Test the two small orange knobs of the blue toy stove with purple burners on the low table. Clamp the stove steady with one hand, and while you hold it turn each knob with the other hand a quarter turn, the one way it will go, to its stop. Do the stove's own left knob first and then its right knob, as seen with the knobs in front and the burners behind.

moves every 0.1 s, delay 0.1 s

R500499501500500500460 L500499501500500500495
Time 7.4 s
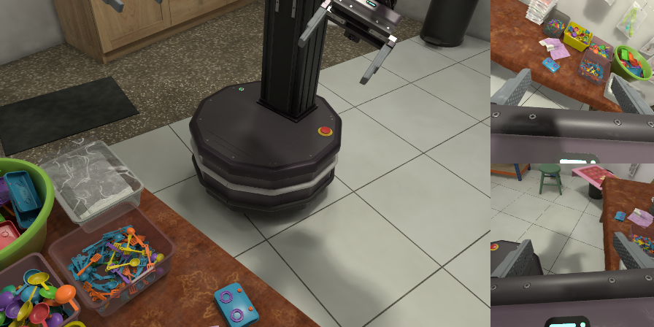C543 R448581464573540445447484417110e398504565 L538579399444541428417469547110e608491423

R501501498502503499460 L499500497499501500500
R501503493505509496460 L497501492498502500500
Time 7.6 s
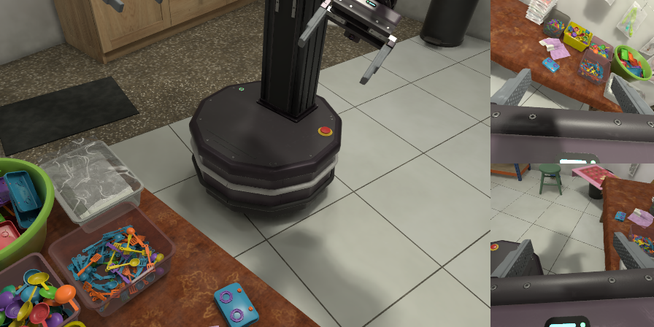C543 R448581464573541445446484417110e398504565 L537579399444541428417469547110e608491423

R502506487509515493500 L494502485497504500500
R503509483513520492500 L492503479496505499500
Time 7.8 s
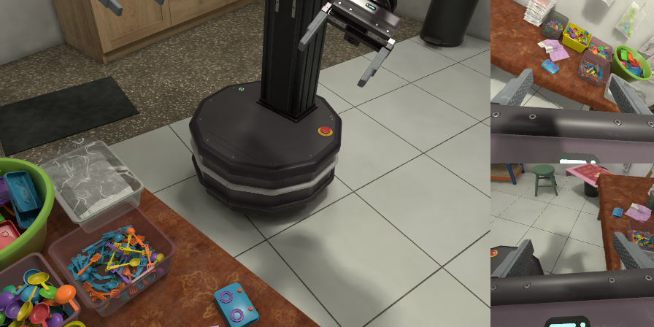C543 R448582462570541441439491421102e398505565 L536580397442539429418470550105e608491423

R503510481515523491460 L491504477495506499500
R503511481515524490460 L490504477495506500500
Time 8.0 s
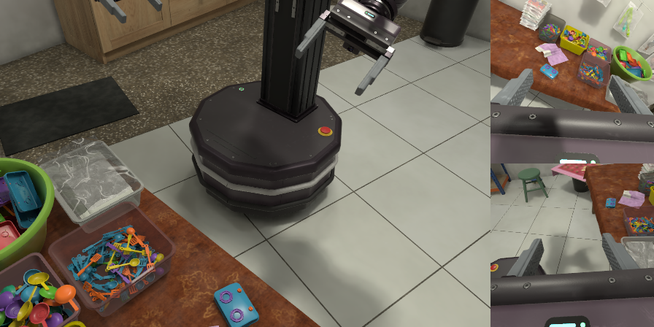C543 R449585458563543435427503432073e399507565 L534581392439537430420472554105e608491423

R502511481515524490460 L491504477495506500500
R502511482515524490461 L491503477495506499500
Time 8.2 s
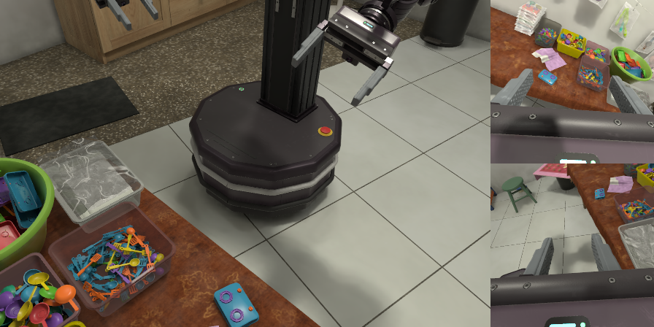C543 R449587453554546429417517447044e399510564 L532582386436534431423474559105e608492423

R503511482515524490500 L491504477495506499500
R502511483515524491500 L491504477495506499500
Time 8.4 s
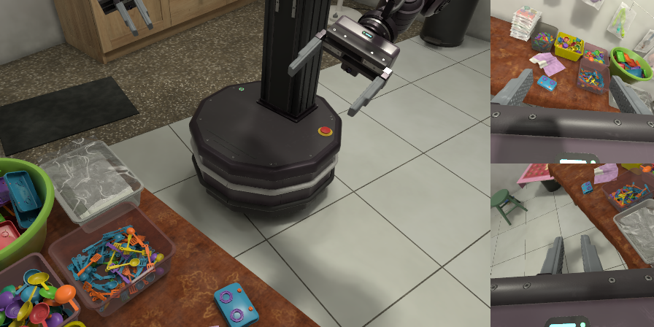C543 R450590449544550426411529466016e400513562 L530583381433532433426477563105e607493423

R502511483515523491500 L491504477495506499500
R503511483515523490500e503511477 L490503477495506500500
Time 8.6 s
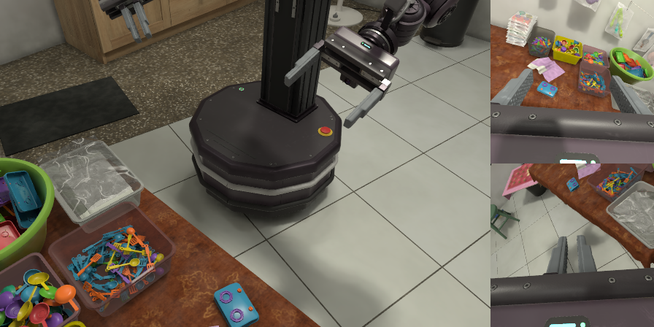C543 R450592445535556425409538486013e400516560 L528584376430530435429480567105e607495422

R503512484515524490500 L490503477495506500500
R502512484515524491500 L491504478495506499500
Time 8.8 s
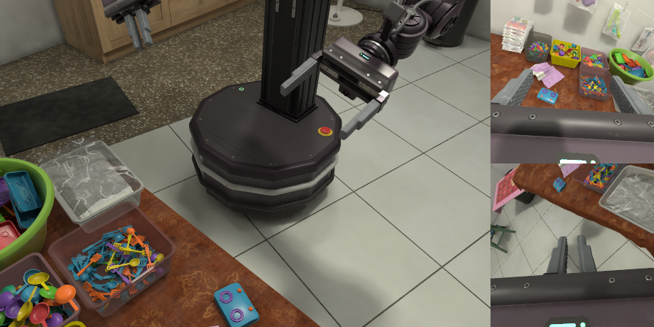C543 R451595441526562426412546507013e401519555 L525585370427527437432483571105e607498422

R503513485515524491500 L491503478495506499500
R503511485515524490500 L491503478495505499500
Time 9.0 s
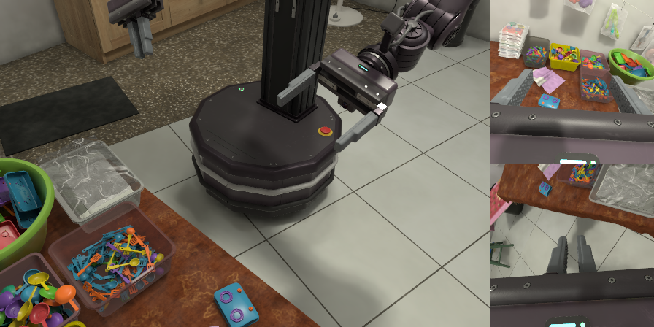C543 R451598437518569430419550529013e402522549 L523586365424525440436486575105e606501422

R503511485515523490500 L491504477495505500500
R503512485515523490500 L490504477495506500500
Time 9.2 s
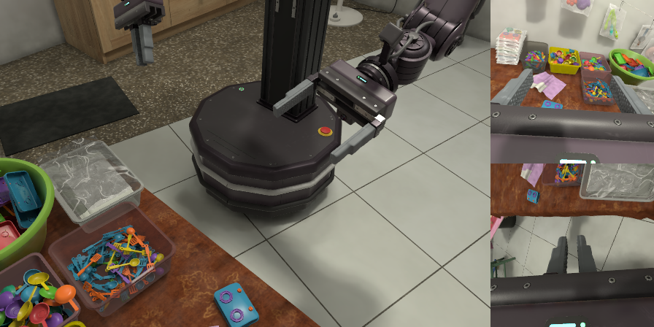C543 R452601433511575435430552548013e404525543 L521587360422523442439489578105e605504422

R504512486515524490500 L491504478495506499500
R504511486516524490500 L491503478494506499500
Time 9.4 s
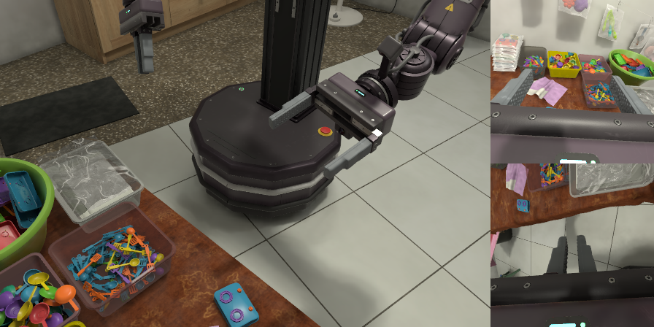C543 R452604430507582443444551565013e407528536 L519588354419521445442492581105e603509422

R504510488514522491500 L491503480495505499500
R504508490512519492500 L492503482496504499500
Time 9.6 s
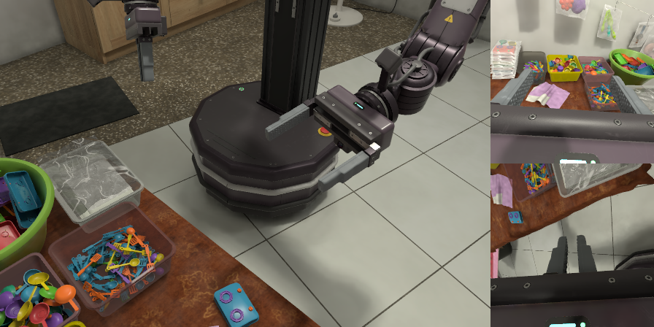C543 R453606426504587451461546580013e412531528 L517589349417519448446496584105e601513421

R503506493510514494500 L494501487497504500500
R502504494507510496500 L496500491498503500500
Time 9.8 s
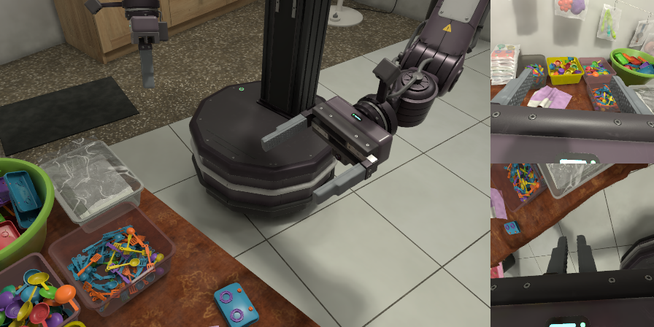C543 R454608424503591459475541588013e416534522 L515590345415518450449499586105e599516421

R502502497504507498500 L498500495
hold
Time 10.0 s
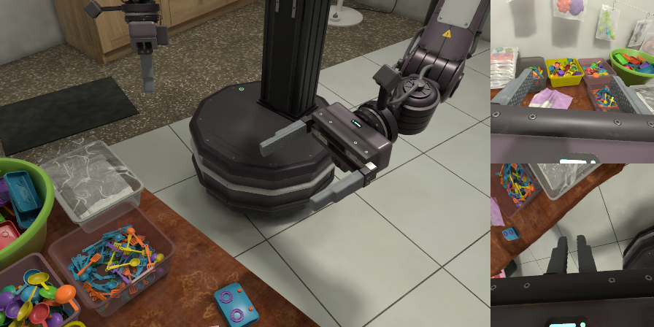C543 R455609423503593463482537591013e419534518 L514590343414517451451500587105e597519420

L500499501499500500500
hold
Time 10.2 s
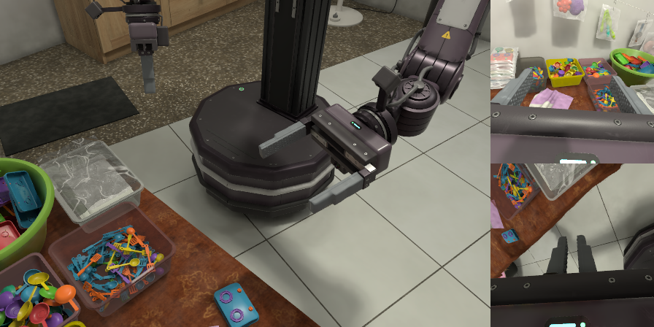C543 R455609423502593463483536592013e420535517 L514591343414517451451500587105e596519420

hold
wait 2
L500498502
